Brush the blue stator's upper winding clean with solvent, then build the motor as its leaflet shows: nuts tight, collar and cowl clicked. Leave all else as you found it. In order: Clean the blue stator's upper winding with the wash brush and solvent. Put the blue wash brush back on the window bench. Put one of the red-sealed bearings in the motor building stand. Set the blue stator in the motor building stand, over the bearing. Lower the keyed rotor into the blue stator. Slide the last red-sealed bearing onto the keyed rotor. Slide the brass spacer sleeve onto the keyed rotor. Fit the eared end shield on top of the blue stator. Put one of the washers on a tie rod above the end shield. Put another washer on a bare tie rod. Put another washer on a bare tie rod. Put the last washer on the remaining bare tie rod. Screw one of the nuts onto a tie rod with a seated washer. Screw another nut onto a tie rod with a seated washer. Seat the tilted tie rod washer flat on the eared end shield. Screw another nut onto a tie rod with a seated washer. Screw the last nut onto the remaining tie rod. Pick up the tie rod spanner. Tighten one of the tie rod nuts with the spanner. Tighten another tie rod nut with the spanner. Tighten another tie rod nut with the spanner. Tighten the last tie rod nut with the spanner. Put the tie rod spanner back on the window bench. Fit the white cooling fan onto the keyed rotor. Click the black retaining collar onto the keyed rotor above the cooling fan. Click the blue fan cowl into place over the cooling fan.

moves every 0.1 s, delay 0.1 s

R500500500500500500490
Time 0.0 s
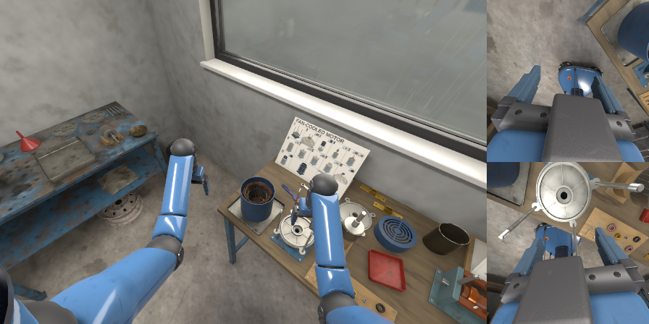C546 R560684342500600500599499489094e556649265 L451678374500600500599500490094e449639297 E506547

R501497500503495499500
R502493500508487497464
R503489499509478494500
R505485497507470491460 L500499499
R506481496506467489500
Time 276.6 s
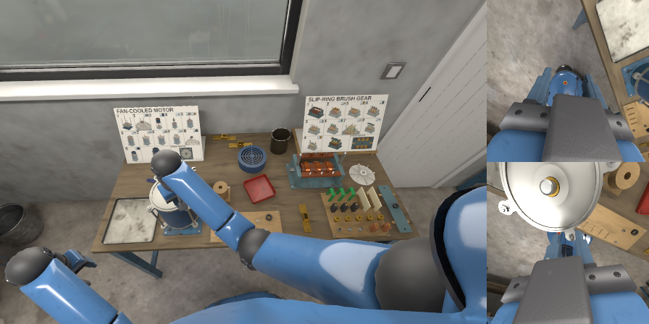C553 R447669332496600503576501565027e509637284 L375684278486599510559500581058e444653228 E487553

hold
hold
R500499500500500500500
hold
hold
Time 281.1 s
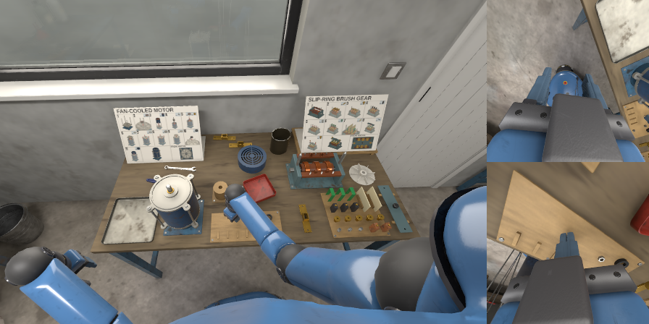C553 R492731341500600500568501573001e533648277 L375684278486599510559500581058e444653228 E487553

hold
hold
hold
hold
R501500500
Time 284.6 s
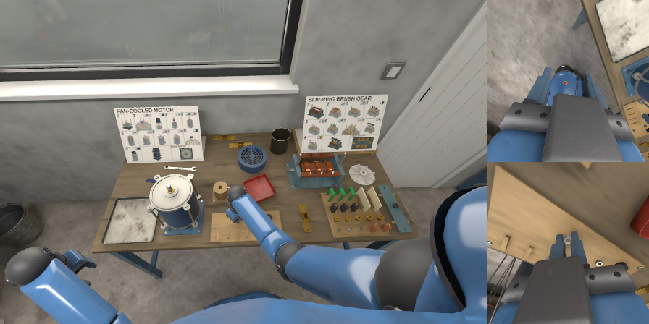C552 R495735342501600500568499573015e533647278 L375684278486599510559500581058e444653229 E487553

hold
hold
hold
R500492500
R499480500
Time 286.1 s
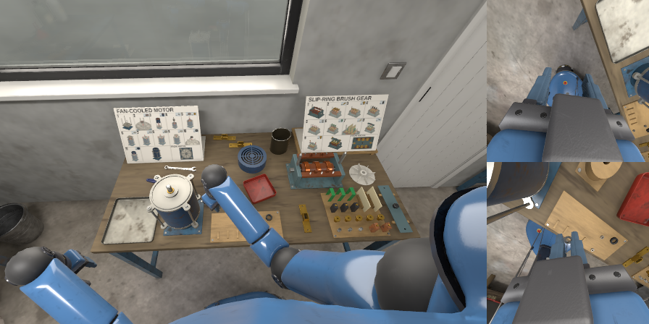C553 R475688337496600506568499573014e529647275 L375684278486599510559500581058e444653228 E487553

R459462491502500504500
R455471491
R460485492497500498500
R470496494494500495500
R483505496494500494500
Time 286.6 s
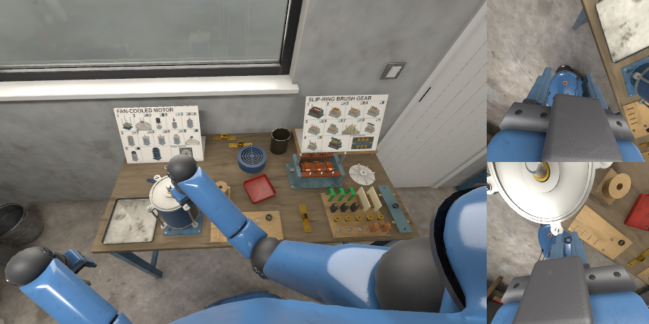C553 R453670332493599508568499573014e515641280 L375684278486599510559500581058e444653228 E487553

R495510498495500494500
R500508498497500496500
R501502499
hold
hold
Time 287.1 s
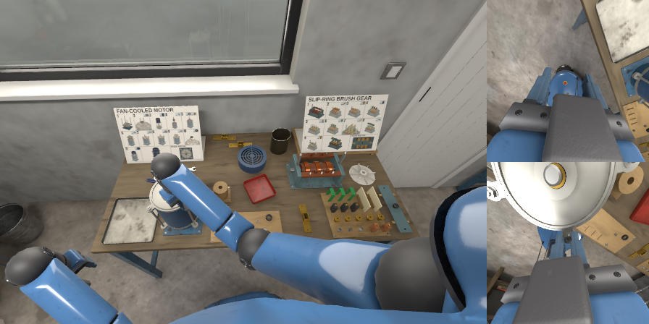C553 R449673331501600500568499573014e508636283 L375684278486599510559500581058e444653228 E487553

hold
R500500500500500501500
R501500500
R502501500499500501500
hold
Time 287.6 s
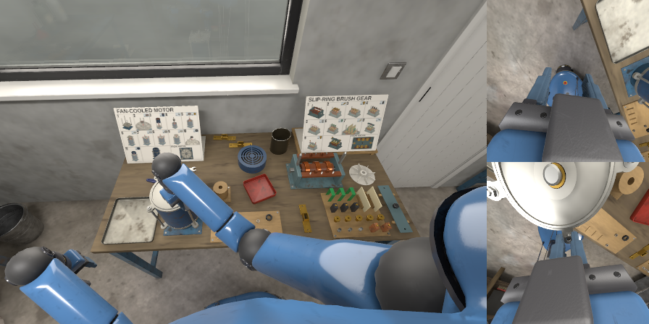C553 R449673331500600500568500573014e509637283 L375684278486599510559500581058e444653228 E487553

hold
hold
hold
R500501499
R500501499501499499500
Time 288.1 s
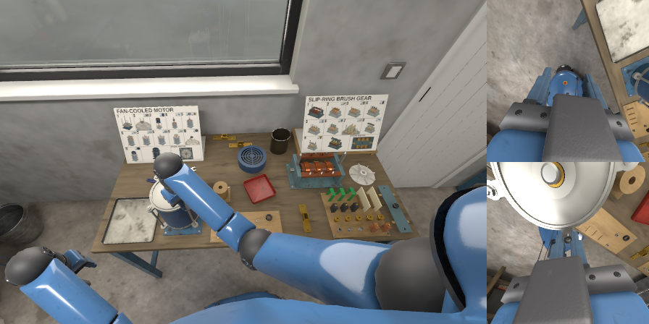C553 R449673331499600499568501573014e509637283 L375684278486599510559500581058e444653228 E487553

R500501500
R500502500500500500500
hold
R500503500
R500504500
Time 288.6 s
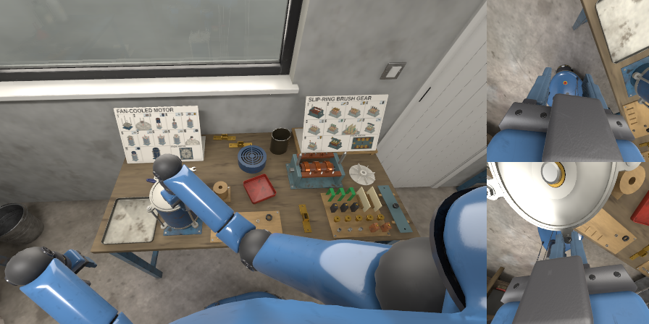C553 R449674331500600500568500574014e509637283 L375684278486599510559500581058e444653228 E487553

R500504500
R500503500
R500502500
hold
hold
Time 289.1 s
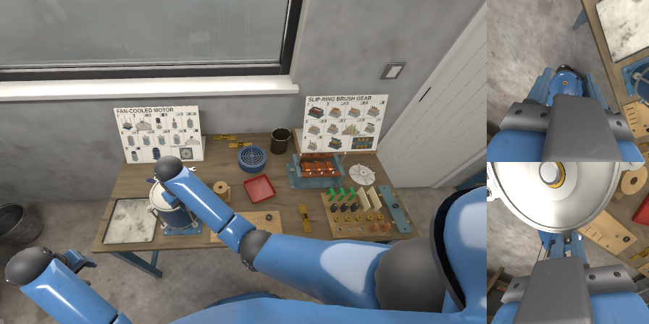C553 R449676331500600500568500574014e510637283 L375684278486599510559500581058e444653228 E487553

R500500499500500500512
hold
hold
R500499500
hold
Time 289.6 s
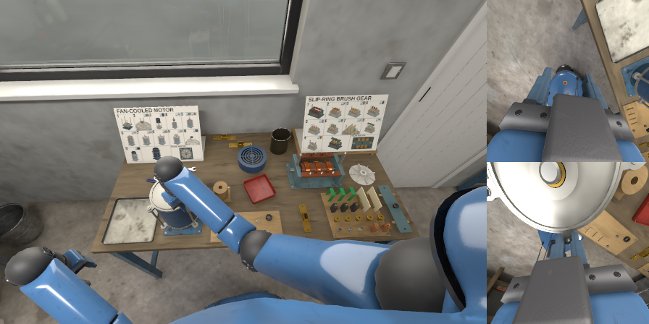C553 R449676331500600500568500574014e510637283 L375684278486599510559500581058e444653228 E487553

hold
hold
hold
R500491500501500501500
R502482501503500503500
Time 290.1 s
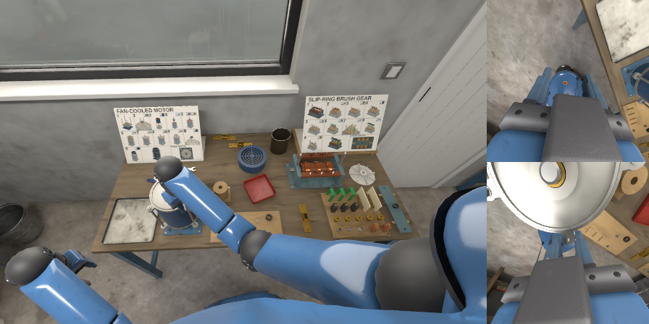C553 R449676331500600500568500574026e510637283 L375684278486599510559500581058e444653228 E487553

R509483503505502507500
R519490505507504510500
R534502507505507506500
R546513508501509501500
R549524508499510499500
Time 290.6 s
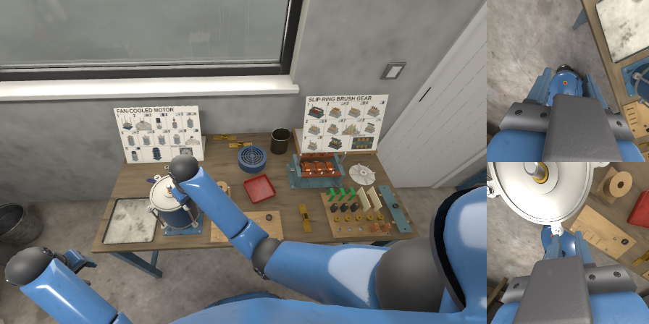C553 R457671333490599509572501569026e519643279 L375684278486599510559500581058e444653228 E487553

R548531508497509497500
R546535508497508496500
R544537507497508496500
R543537506497508497500
R544537506497508498500
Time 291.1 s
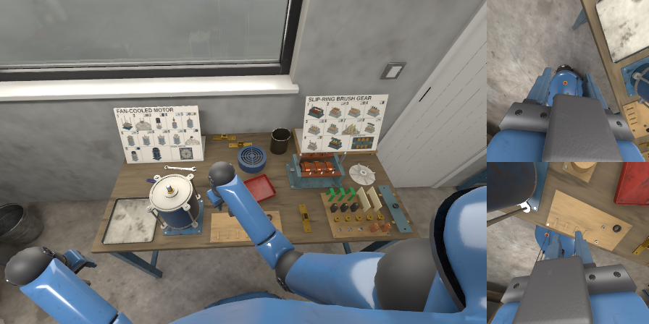C553 R483688337495600506583501556026e534649272 L375684278486599510559500581058e444653228 E487553

R545537505497508498500
R545536505498508498500
R543537505498508498500
R540537504499507499500
R530536503500505499500
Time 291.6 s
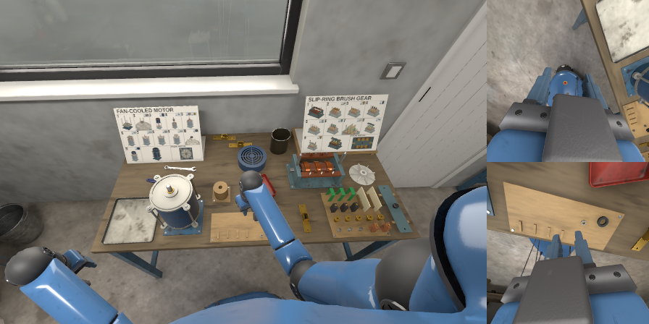C553 R508708340499600500590501543026e542651267 L375684278486599510559500581058e444653228 E487553

R519533502500503499500
R508526501
R502518501501501500500
R500509500
hold
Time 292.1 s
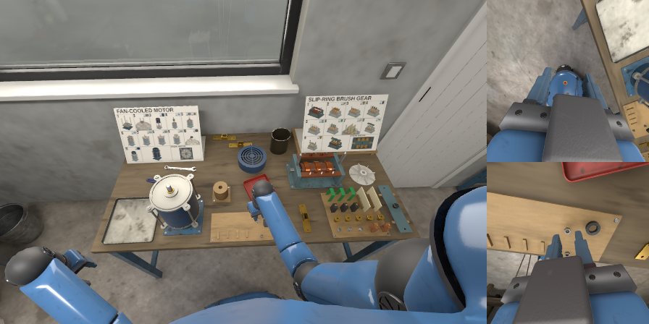C553 R517725341500600500593500538026e544651267 L375684278486599510559500581058e444653228 E487553

hold
hold
R500507499500495500500
R499515498499491500500
R499516498499492500500
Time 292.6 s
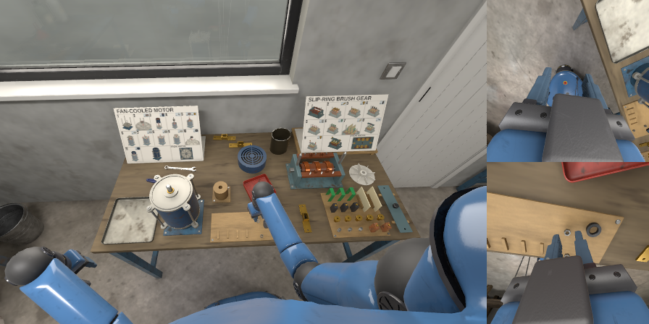C553 R517727341500600500591500540026e544651267 L375684278486599510559500581058e444653228 E487553

R500514499500495500500
R500511499
R500507500
hold
R500501500
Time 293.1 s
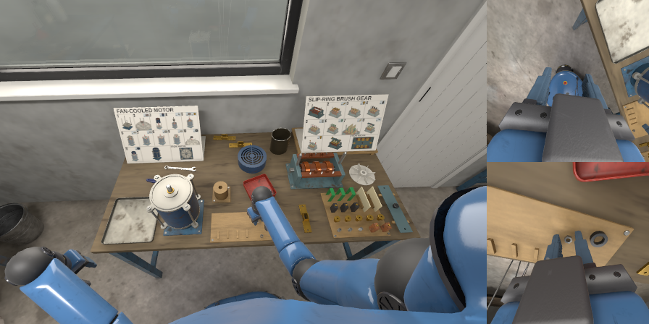C553 R517734340500600499588501548026e543651269 L375684278486599510559500581058e444653228 E487553

R500500500500499500474
hold
hold
hold
hold
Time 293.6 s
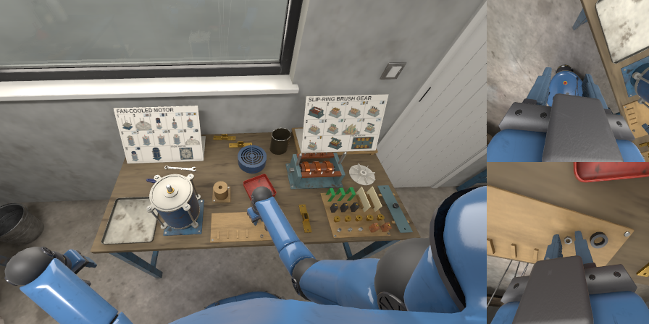C553 R517734340500600499587501549025e543651269 L375684278486599510559500581058e444653228 E487553

hold
hold
hold
R500490499
R498478499500497500500
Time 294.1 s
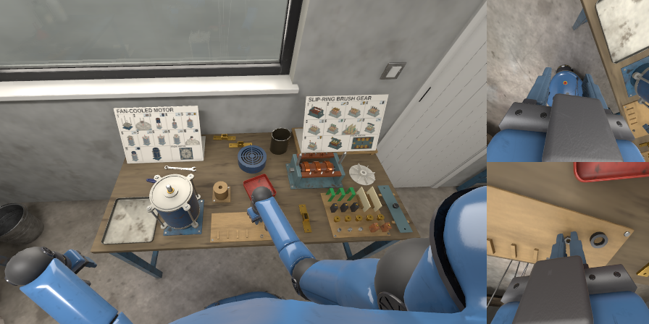C553 R517734340500600499587501549012e543651269 L375684278486599510559500581058e444653228 E487553

R491469499500486500500
R484465498500474499500
R479467498500466499500
R476471498500463500500
R475473498500462501500
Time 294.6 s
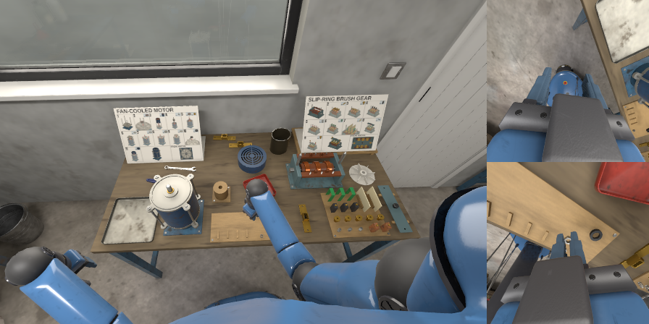C553 R511718340501600500566500576012e543651267 L375684278486599510559500581058e444653228 E487553

R475475497500461501500
R475475497501461500500
R474473497502462500500
R473471497502462501500
R472469496503462501500
